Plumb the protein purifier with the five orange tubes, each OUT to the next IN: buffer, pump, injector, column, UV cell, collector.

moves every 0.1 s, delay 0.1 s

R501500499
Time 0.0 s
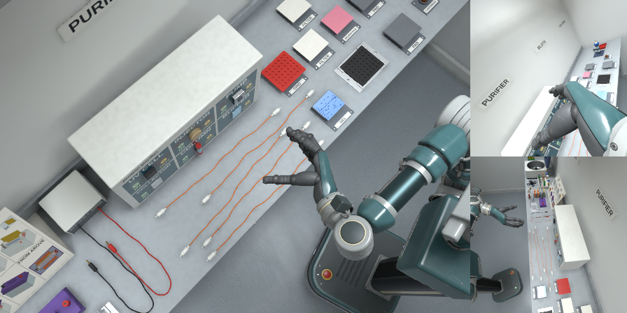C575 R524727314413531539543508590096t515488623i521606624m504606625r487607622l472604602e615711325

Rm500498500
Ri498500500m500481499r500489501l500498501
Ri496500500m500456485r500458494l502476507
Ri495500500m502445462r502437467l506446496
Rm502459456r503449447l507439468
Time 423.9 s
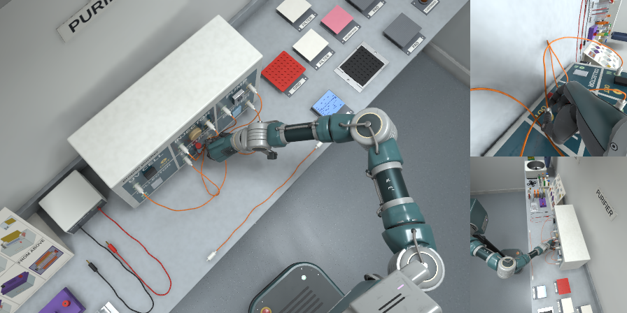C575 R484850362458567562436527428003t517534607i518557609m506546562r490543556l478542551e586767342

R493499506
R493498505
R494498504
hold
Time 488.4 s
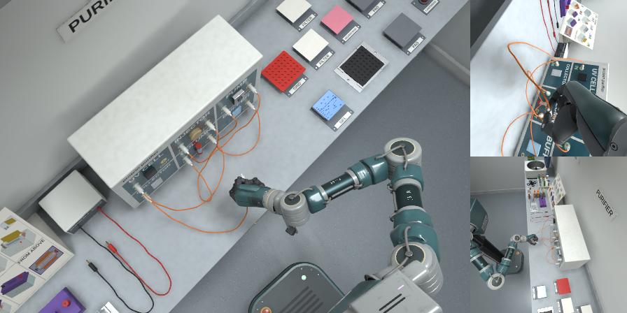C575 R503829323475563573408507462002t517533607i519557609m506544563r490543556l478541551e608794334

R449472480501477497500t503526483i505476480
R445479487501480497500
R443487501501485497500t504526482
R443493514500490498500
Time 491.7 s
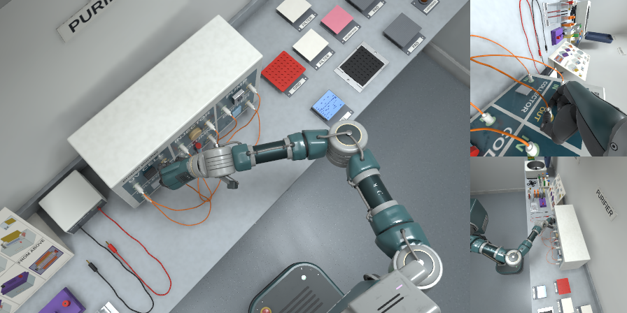C575 R453817332453568556433514427003t519533607i518557608m506546562r490543556l478542551e571776336

Rt500518490i503482487
Rt501520488i505480485
Rt501522486i505478483
Rt501525484i505477481
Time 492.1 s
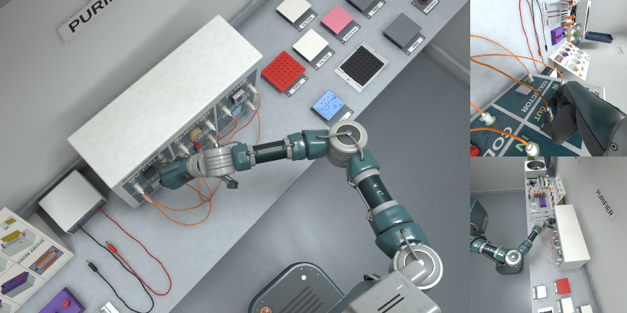C575 R453817332453568556433514427003t519533607i519557608m506546562r490543556l478542551e571776336

Rt502526483i506476480
hold
hold
hold
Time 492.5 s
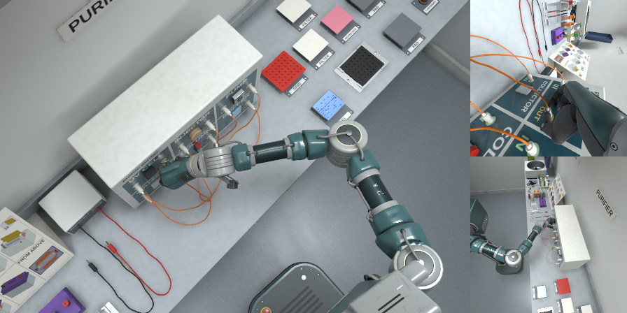C575 R453817332453568556433514427003t519533607i518557608m506546562r490543556l478542551e571776336

hold
hold
R497500503
R494500507
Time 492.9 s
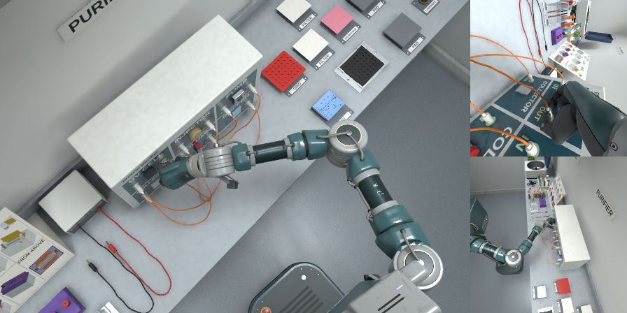C575 R453818332453568556433514427003t519533607i518557608m506546562r490543556l478542551e570776336

R494499507
hold
hold
hold
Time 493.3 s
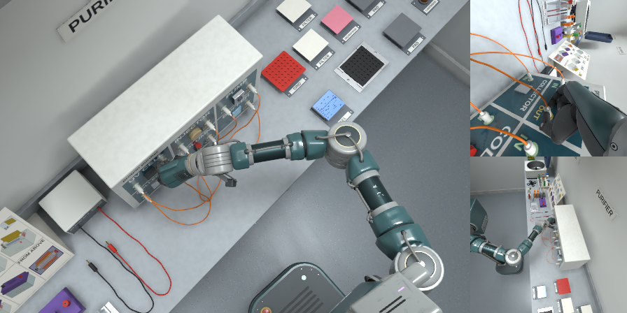C575 R452817333453568556433514427003t521533607i518557608m506546562r490543556l478542551e570776336

R498500503
R499500501
R500500499
Rt499526482i506476481
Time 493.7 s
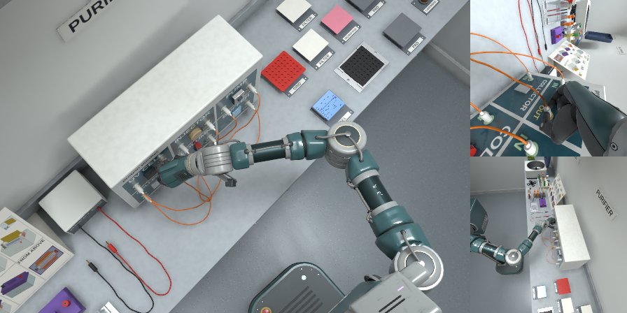C575 R452817333453568556433514427003t520533607i518557608m506546562r490543556l478542551e570776336

hold
R500500500
hold
R500500500
hold
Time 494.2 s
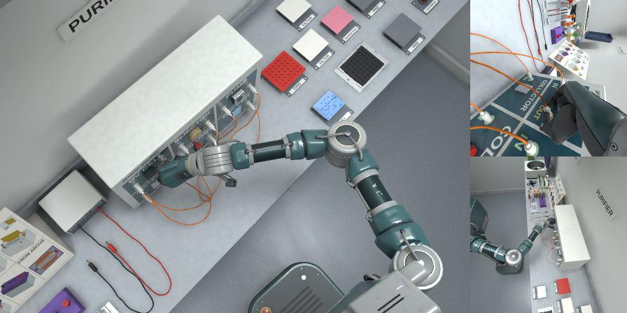C575 R452817333453568556433514427003t520533607i518557608m506546562r490543556l478542551e570776336

hold
R500500499t499514492i503486492
R501500498t501500500i500499500
Rt500499500i500501500
Rt500498500i500502500
R502500497t500497500i500502500
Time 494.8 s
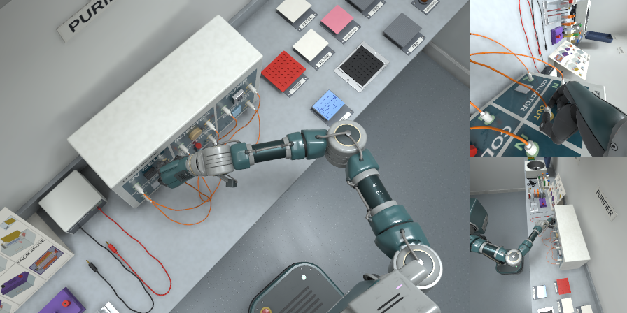C575 R452817333453568556433514427004t520533607i518558608m506546562r490543556l478542551e570776336

R504500495501500500500t500497500i500503499
R507500493506499501500t499496499i499506499m500499504r500498503l500499503
R508500492513497501500t498499499m500499506r500499503
R509500491518495502500r500498506l500498506
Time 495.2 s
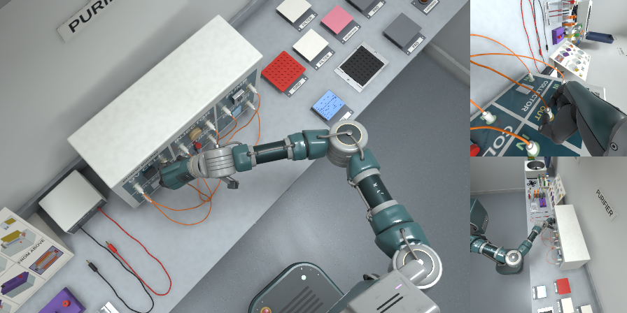C575 R454818332452564560433518428011t520528607i518563607m506545564r490542557l478541552e573777337

R508501490521494502500m500500506
R508501491523494503500t499501500m500500505l500500503
R508501491525494503500m500499505r500500502l501500502
R509501491524494503500i500499500m500500502r500500502
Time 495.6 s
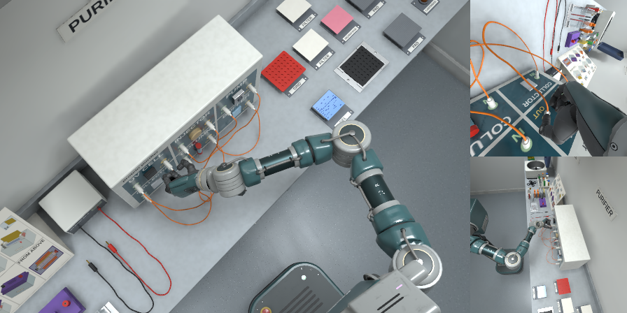C575 R457817329445544571438535430011t518529606i517565608m506544571r490541562l478539557e575779337

R508500491523494503500m500500502r500500502
R506501493520495502500m500500501r500500502l500500501
R504501495516496502500l500500501
R502501497509498501500r500499501
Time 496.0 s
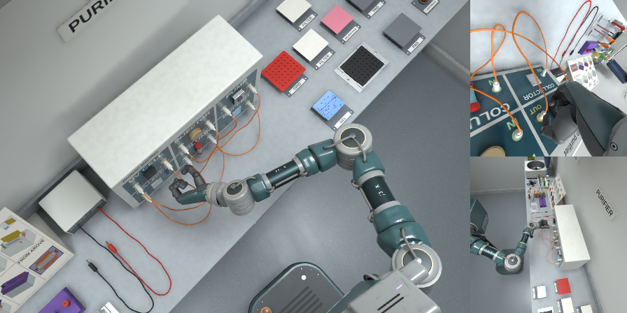C575 R461816327437514577441556441010t518530606i518565608m506544574r490541565l479539559e577784336

Rr500499501
hold
hold
Rt498504504i501497501m499498501
Rm499501504
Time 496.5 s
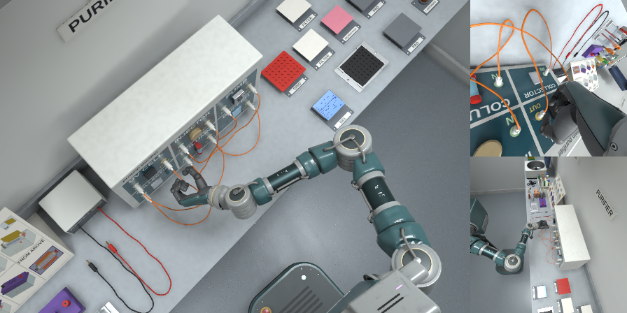C575 R461816326436510577442558444008t517530607i518564608m506543574r490540566l479539559e577784336

R500499498t498504504i501497501
Rt498502504i501497501m500501504
Rt499500504i501497501m500501504
Rt498499504i501497501m500502504
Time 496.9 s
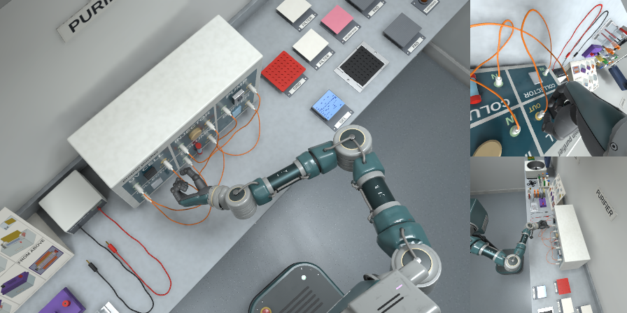C575 R461816326436510577442558444003t515534612i519561609m505544578r490540566l479539559e577784336

Rt498499503i501497501m500502504
Rt498498503i501497501m500502504
Rt499498503i501497501m500502504
Rt499498502i501497500m500502504
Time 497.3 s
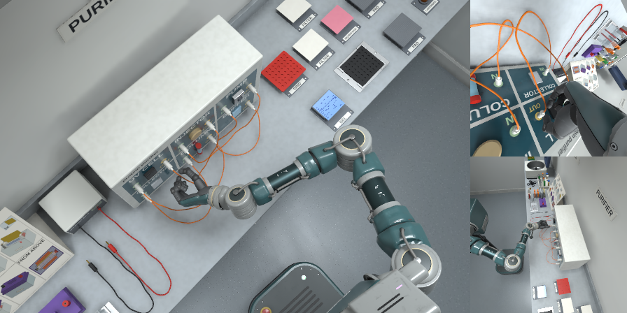C575 R461816326436510577442558444005t513532617i520557611m505546584r490540566l479539559e577784336

Rt499499502i500498501m500501503
Rt499499502m500500502
Rt499499502m500499502
Rt499499502i500501502m500499502
Rt499498501m500500502
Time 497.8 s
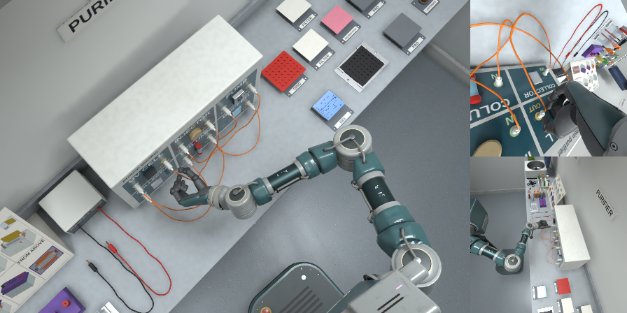C575 R461816326436510577442558444006t512530620i521555612m505547588r490540566l479539559e577784336

R499500499t499498501m500500502
Ri500501502m500500502
R499500499t499498501m500500502
R499500500t499497502i500501502m500500502
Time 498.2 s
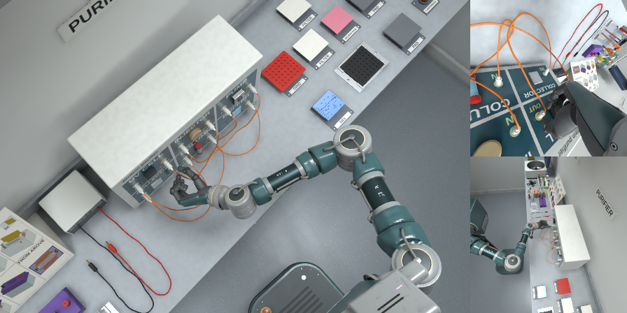C575 R461816326436510577442558444009t510528621i521556615m505547591r490540566l479539559e577784336

Rt499496503i500502502m500500502
Rt499497502m500500502
R499500499i500502502m500500502
Ri500502502m500500502
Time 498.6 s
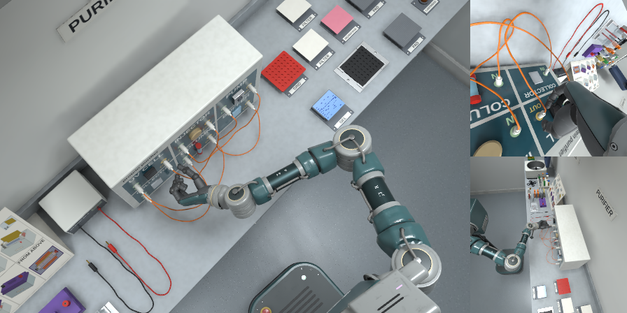C575 R460817327436510577442558444014t509524624i521558616m505547593r490540566l479539559e577784336

R499500500m500500502
Ri500502502m500500502
R500500499m500500502
R500500499i500502502m500500502
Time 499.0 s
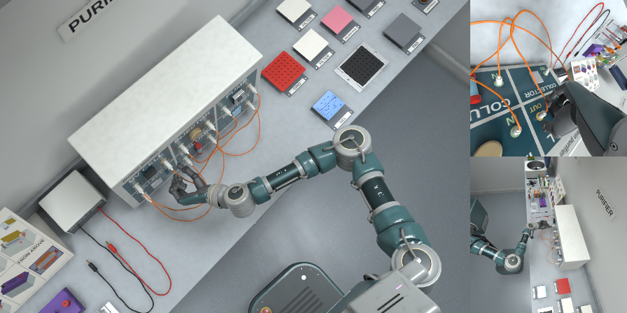C575 R460817327436510577442558444015t509523624i521560619m505547595r490540566l479539559e577784336

R499500499i500502502m500500502
R499500499i500502502m500500502
R499500499i500503502m500500502
Rm500500502
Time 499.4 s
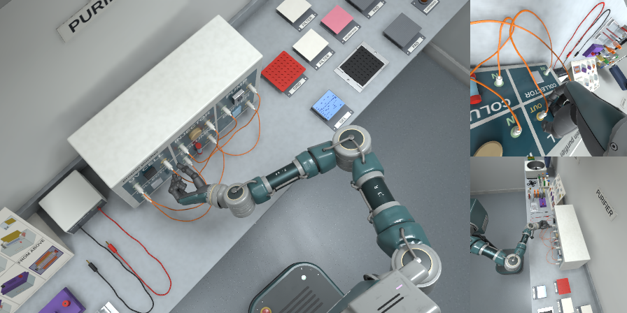C575 R460817327436510577442558444017t509523624i521564622m505547598r490540566l479539559e577784336

R499500499i500503502m500500502
R499500500i500503501m500500502
Ri500503501m500500502
Ri500503501m500500502
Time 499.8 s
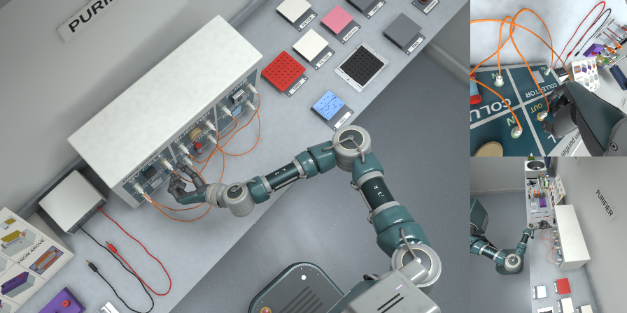C575 R459817328437510577442558444019t509523624i521567624m505547601r490540566l479539559e577784336

Rm500500502
Ri500502501m500501502
R500500498m500501502
Rm500501502
Rm500500502
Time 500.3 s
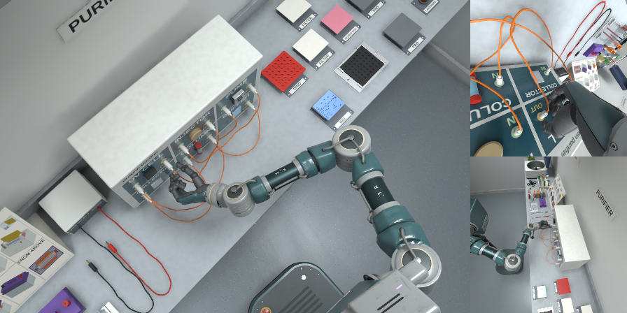C575 R459817328436510577441558444021t509523624i521571625m505548605r490540566l479539559e577784336

Rm500500502
Rm500500502
Rm500501502
Rt500504500i500498500m500496500
Rt500506501i502497501m500496500
Ri502497501
Rt501507500i501497500m500498501
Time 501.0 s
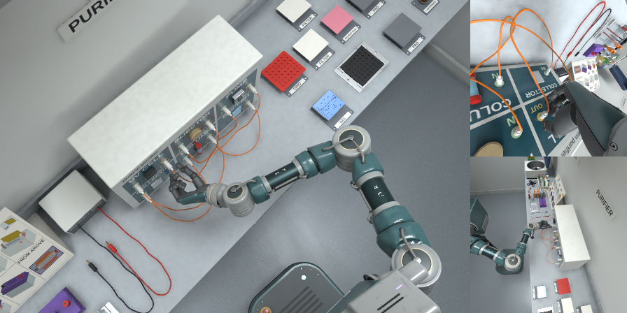C575 R459817328436510577442558444016t509526624i521569625m505545607r490540566l479539559e577784336

Rt502509499i500497500
Rt502510499i500497500m500500502
Ri499497500m500500502
Ri499497500m500500502
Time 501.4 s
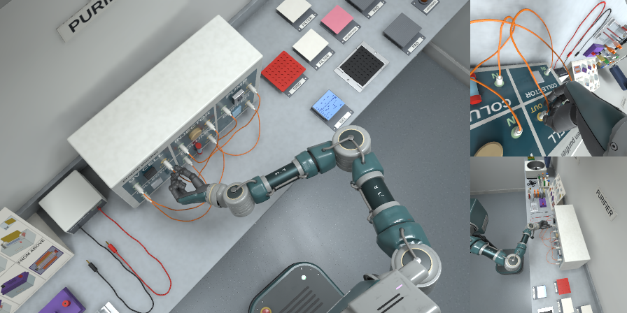C575 R459817328436510577442558444005t510535624i522566626m505544609r490540566l479539559e577784336

Ri499497500m500500502
Ri500497500m500500502
Ri500497500
Ri500497500m500500502
Ri500497500
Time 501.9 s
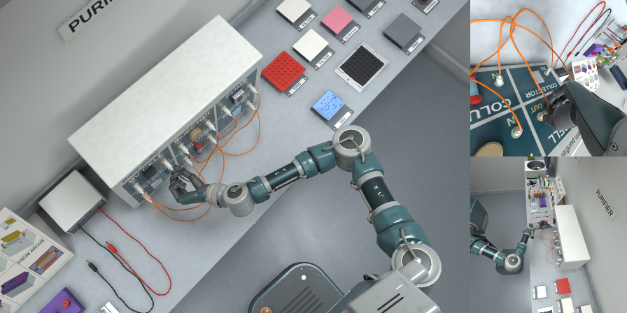C575 R459817328436510577442558444002t510536625i521561626m505546612r490540566l479539559e577784336

Ri500497500m500500502
Ri500497500m500500502
Ri499496499m500500502
R499499499m500501502
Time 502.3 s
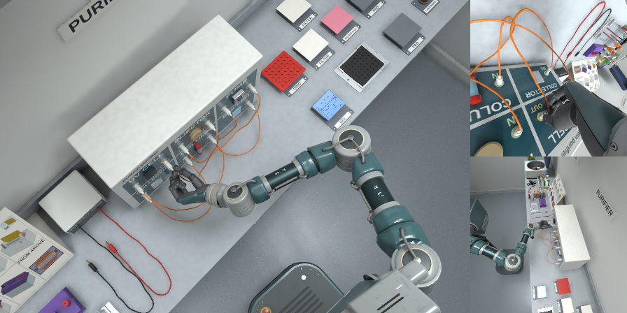C575 R459817328436510577442558444001t510536625i521556626m505546615r490540566l479539559e577784336

hold
Ri500499500m500501502
R500500499t500504499
Rm500500502
R499500499m499501502
R499499499
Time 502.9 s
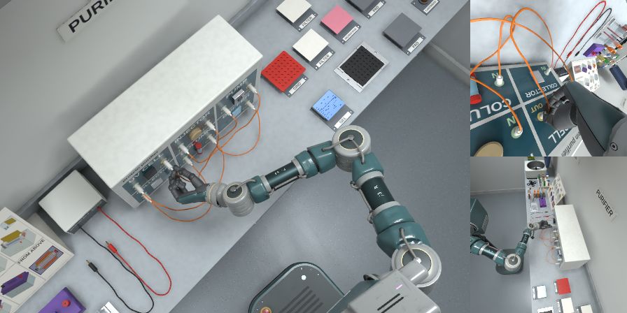C575 R459817328437510577441558444000t511537625i521554625m505549619r490540566l479539559e577784335

Rm500501502
Rm500501502
hold
Rm500501502
Rm500502502
hold
Rm500502502
R500500499
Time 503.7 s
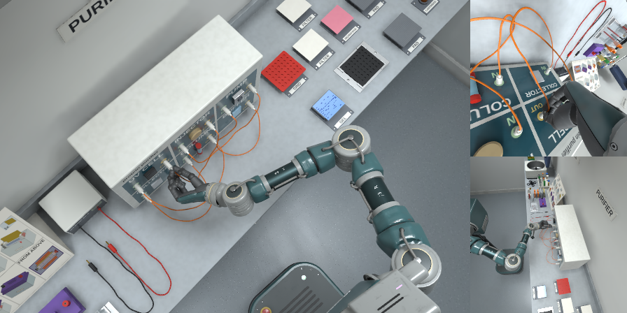C575 R459817328436510577442558444000t511539624i521554625m504551622r490540566l479539559e577784336

hold
hold
R499499499m500499500
R498499500m499499500
